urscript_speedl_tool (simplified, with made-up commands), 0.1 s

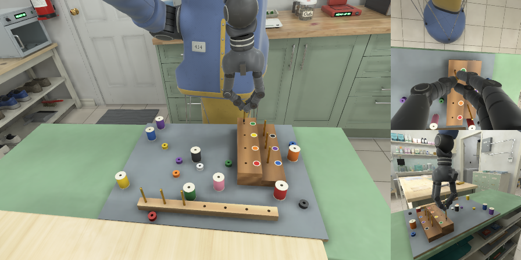R 118 366 593, 8 100 5, 99 -7 -15, 0, tips 0 -8 176, 15 10 178, -15 6 177. Camera 509, -5 61 79, 100 9 0

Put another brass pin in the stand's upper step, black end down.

speedl(in_tool([-0.005, -0.004, 0.019, 0.00, 0.00, 0.00]), a=5)
rq_move(255)
set_thumb([0.000, 0.000, 0.000])
set_index([0.000, 0.000, 0.000])
set_middle([0.000, 0.000, 0.000])
